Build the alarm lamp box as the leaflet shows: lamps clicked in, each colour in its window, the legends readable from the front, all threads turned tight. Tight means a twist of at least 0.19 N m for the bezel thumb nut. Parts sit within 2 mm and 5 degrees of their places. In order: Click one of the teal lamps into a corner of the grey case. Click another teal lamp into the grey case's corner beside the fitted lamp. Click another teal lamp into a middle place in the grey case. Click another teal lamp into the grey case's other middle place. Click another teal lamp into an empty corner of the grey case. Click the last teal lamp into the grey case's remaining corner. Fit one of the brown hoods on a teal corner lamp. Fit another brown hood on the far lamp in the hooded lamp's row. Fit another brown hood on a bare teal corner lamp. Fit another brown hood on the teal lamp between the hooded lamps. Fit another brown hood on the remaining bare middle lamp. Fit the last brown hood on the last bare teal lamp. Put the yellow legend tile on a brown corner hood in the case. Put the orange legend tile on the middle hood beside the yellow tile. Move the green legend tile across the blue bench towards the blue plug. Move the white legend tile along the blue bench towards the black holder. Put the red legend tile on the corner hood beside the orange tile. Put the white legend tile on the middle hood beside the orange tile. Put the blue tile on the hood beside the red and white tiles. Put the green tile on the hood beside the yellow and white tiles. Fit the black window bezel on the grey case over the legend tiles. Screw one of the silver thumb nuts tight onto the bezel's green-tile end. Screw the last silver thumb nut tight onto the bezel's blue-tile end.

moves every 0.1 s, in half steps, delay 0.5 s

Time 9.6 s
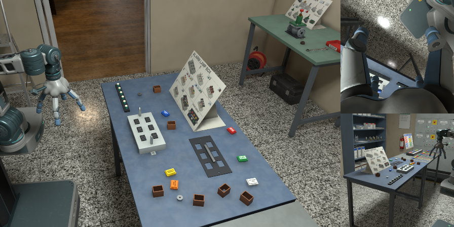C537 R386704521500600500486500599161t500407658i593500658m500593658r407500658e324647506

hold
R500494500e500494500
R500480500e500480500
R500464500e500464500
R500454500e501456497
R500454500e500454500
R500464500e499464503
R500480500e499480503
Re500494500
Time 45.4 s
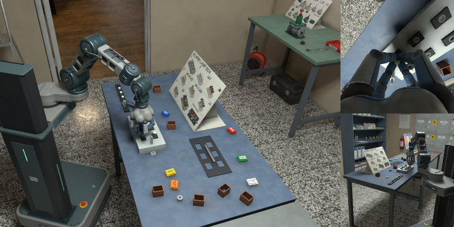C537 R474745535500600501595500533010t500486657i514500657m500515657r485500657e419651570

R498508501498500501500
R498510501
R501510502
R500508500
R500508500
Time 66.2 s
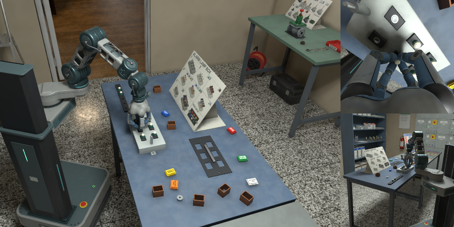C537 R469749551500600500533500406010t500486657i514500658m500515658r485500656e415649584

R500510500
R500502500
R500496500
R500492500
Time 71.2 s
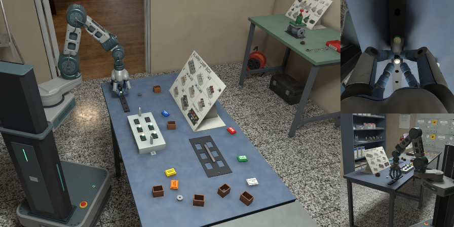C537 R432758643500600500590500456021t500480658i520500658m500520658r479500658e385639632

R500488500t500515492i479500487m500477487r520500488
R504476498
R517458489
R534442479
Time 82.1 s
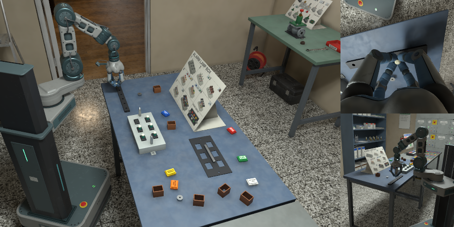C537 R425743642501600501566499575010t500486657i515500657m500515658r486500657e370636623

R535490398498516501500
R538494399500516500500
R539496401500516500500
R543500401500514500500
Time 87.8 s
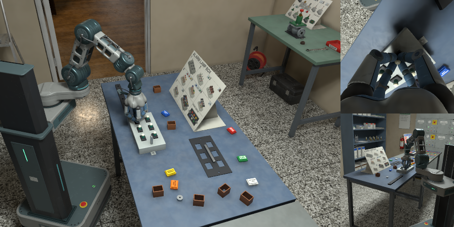C537 R463749567500600500595500532010t500486657i515500657m500515657r486500657e409642590

R500514500i481501489m501476486r516501491
R500518500i481501489m501477485r516501491
R500520500i481501490m501477486r516501492
Rt500513493i481500489m500479488r518500489
R499514498
R500506500
R500498500
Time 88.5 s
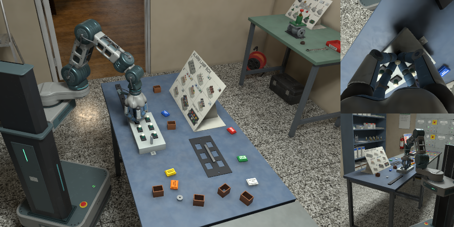C537 R463749567500600500595500532010t500486657i515500657m500515657r486500656e409642590

R500494500
R500492500
hold
R499492498
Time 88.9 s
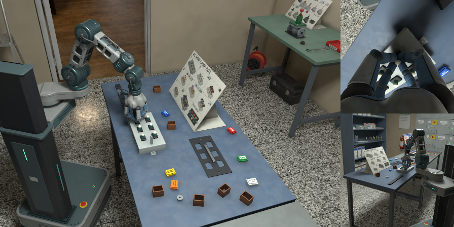C537 R463749567500600500595500532010t500487657i515500656m500515657r486500656e409642590

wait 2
R500490500t500507497i490500495m500489495r510500495
Rt500500499i499500500m500500499r499500500
R500490500t500498500i502500500m500502500r498500500
R500488500t500496500i504500500m500504500r496500500
R500478500t500489500i510500499m500510500r489500500
R504462505t500477500i522500500m500521500r477500501
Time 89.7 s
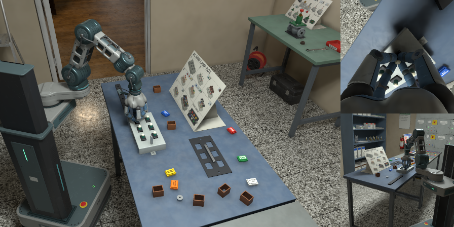C537 R463749567499600500595501532011t500486657i515500657m500516657r486500656e409642590

R523444524500502500500t500471500i532500500m500531500r468500501
R544438545500506500500t500467501i534500501m500534500r466500501
R565440551501506502500t500477500i524500500r476500500
R578448547501506502500t500487500
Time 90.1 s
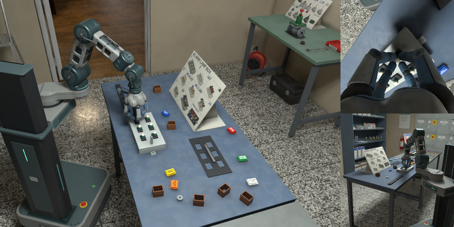C537 R463746567500600500595500532020t500481657i520500657m500520657r481500657e407641590

R592470533500506500500
R600494518500506500500
R599522499502506499500
R591546482502506499500r499500500
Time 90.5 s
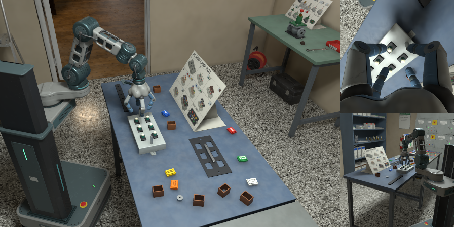C537 R471733574500600500596500529090t500445658i554500658m500554658r446500658e408641594

R579564471501506497500
R568572465499506498500
R552566466499506498500
R535554472501506497500
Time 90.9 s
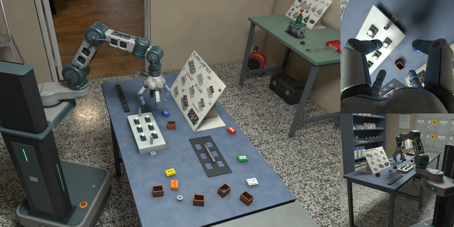C537 R491730578499600500597501525099t500441657i559500658m500559658r441500658e423650593

R522538481501508497500
R514524487499506498500
R507512492499504498500
hold
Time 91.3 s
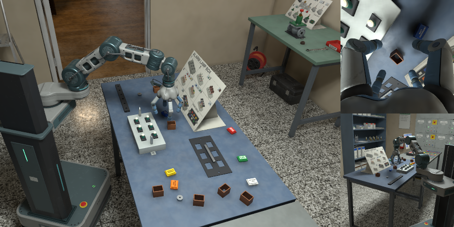C537 R505744572498600500598502520100t500441657i559500658m500559658r441500658e437665587

hold
hold
hold
R501512502500502500500t500512500i488500500m500488500r512500500
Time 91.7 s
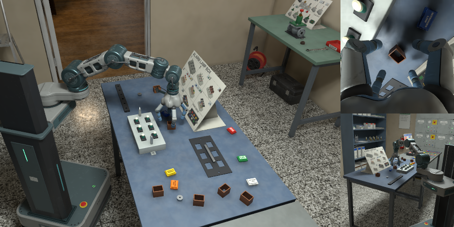C537 R509749569499600500599501516100t500441657i559500658m500559658r441500658e440670584

R501524502500506500500
R503530501500506500500t500512500i488500500m500488500r512500500
R502528499500506500500t500512500i488500500m500488500r512500500
R500520500t500512500i488500500m500488500r512500500
R500510500t500512500i488500500m500488500r513500500
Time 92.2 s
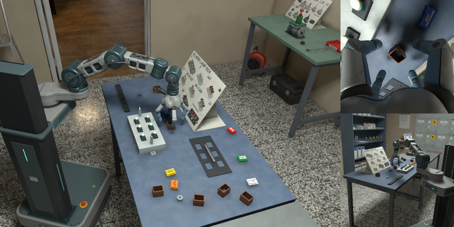C537 R509749569500600500599500516099t500441658i559500658m500559658r441500658e440670584

R500504500t500512500i487500500m500487500r513500500
Rt500512500i487500500m500487500r513500500
Rt500513500i487500500m500487500r513500500
Rt500501499i498500499m500498499r502500499
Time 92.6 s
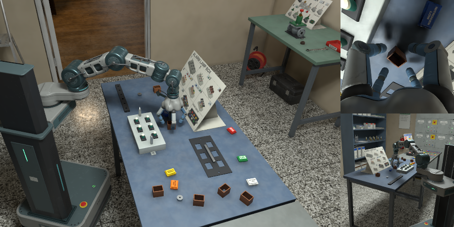C537 R509755569499600500599501511068t500458658i544500658m500544658r456500658e441673584

Rt500503497i497500497m500494496r503500497
R500498500t500504497i498500497m500491495r503500497
R497488499t500507498i494500498m500489496r506500498
R495474498
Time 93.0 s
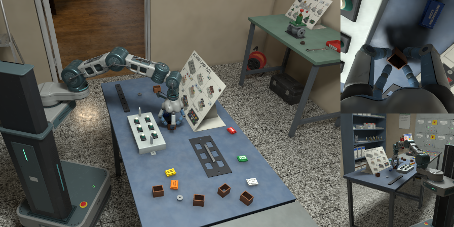C537 R509756569499600500599501511041t500471658i529500658m500531658r471500658e441673584

R483454493500506500500
R474438488500516500500i497500499
R471438485500544500500
R472450487500572500500
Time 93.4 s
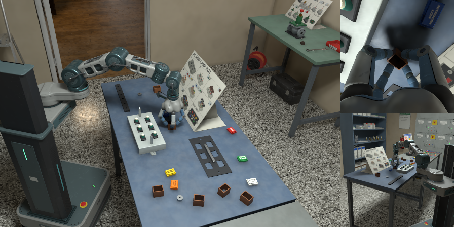C537 R509756569499600500599501511040t500472657i525500655m500530657r475500656e441672584

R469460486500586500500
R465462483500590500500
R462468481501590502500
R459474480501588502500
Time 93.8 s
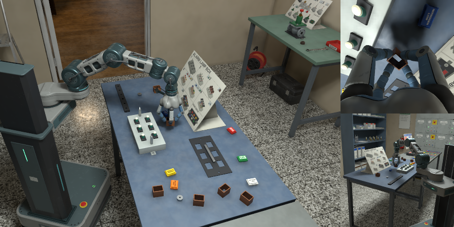C537 R505746567500600500600500502040t500472658i524500656m500530658r476500656e436665585

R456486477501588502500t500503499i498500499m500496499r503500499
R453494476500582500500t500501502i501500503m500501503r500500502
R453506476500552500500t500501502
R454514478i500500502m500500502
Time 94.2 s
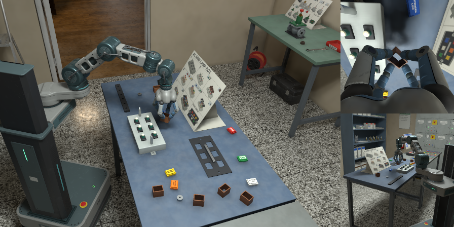C537 R499737564501600500582499443031t500476657i522500655m500525656r478500656e430659586

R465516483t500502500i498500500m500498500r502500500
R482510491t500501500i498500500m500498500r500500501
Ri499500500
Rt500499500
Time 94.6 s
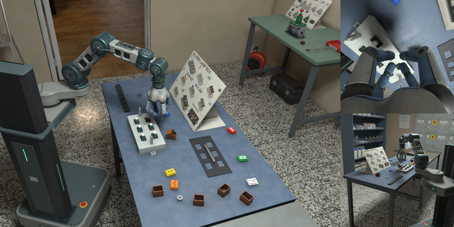C537 R489735559501600500536500407023t500479657i521500656m500521656r480500656e423654586

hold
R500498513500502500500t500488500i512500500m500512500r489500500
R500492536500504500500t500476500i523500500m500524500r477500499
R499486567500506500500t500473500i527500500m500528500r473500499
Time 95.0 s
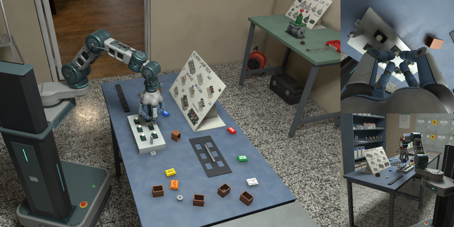C537 R483737556500600500533500405021t500480658i520500657m500520657r480500657e421652586

R500484591500506500500i520500500m500520500
R500484605500506500500r489500500
R499484607500506500500
R499486607500506500500
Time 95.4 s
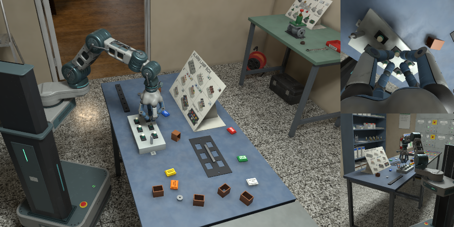C537 R483737559500600500531500405041t500469658i529500658m500529657r471500658e420651588

R500488609501506502500
R500490609501506502500
R500492609500506500500
R500494609500506500500
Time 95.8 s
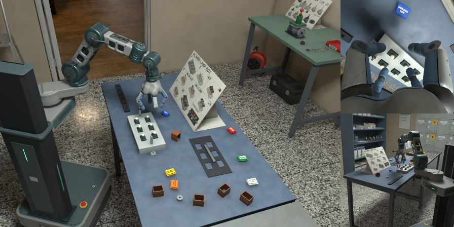C537 R483733580501600500527500404079t500451658i549500658m500549658r451500657e416648600

R500494609500506500500
R500494609500506500500
R500496609500506500500
R500496609500506500500
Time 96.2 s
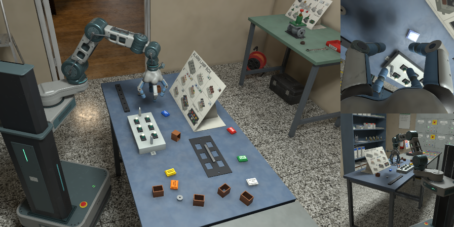C537 R483731603500600500522500403080t500451658i549500658m500549658r451500658e413647612

R500498609502506499500
R499498607502506499500
R499498607500506500500
R500500609500506500500
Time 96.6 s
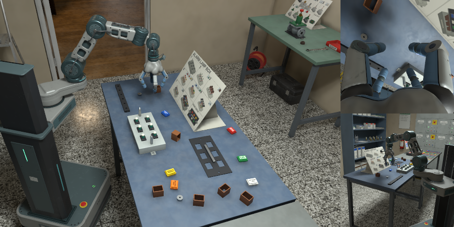C537 R482730626500600499518499402080t500451658i549500658m500549658r451500658e412648623

R500500609501506502500
R500500596503506501500
R501500575502506499500
R500500547
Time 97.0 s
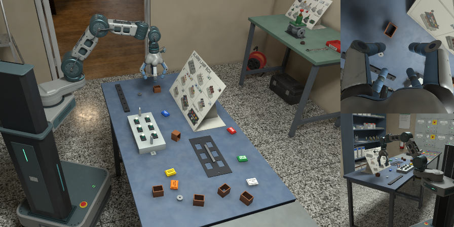C537 R482729649500600500513499401080t500451658i549500658m500549658r451500658e413651633

R499500521
R500500504
hold
hold
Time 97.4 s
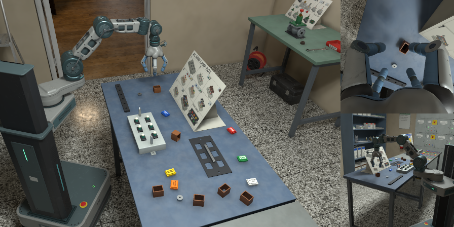C537 R482729669500600500508500400080t500450658i549500658m500549658r451500658e416657642

hold
B500500495
B500500487
B501500476
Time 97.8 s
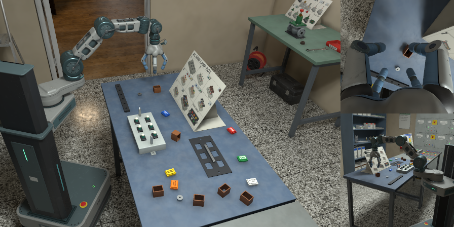C537 R482730672500600500508500400080t500450658i549500658m500549658r451500658e416658643

R501500497500502500500 B501500467
B501500458
B501500451
R501500497 B501500444
B502500438
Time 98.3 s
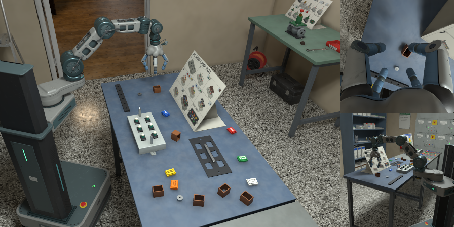C537 R484729668500600500505500400080t500450658i549500658m500549658r451500658e418658641

B502500432
B502500428
B502500424
B502500422
